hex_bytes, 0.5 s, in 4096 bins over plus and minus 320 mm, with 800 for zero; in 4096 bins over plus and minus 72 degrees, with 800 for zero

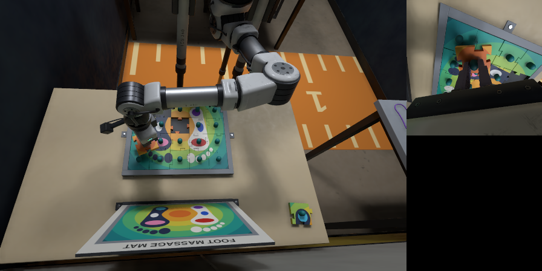R -118 625 277, 0 100 0, -58 0 81, 17. Base. Camera 711, 11 89 43, 99 -12 0

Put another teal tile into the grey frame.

53280C840804803256FFF800800800
